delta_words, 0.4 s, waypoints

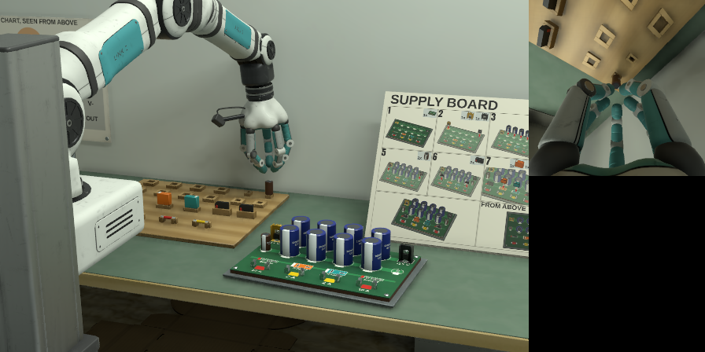R 3 520 1772, 11 99 2, 63 -9 78, 24, tips 0 -20 146, 19 -6 146, 12 16 147, -12 16 147, -19 -6 147. Base. Camera 607, 0 30 96, 100 1 0

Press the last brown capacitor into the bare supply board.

R left 1 down 6 near 1 tipaway 0 close 1t500500500i499500501m500500499r501499499l500500500
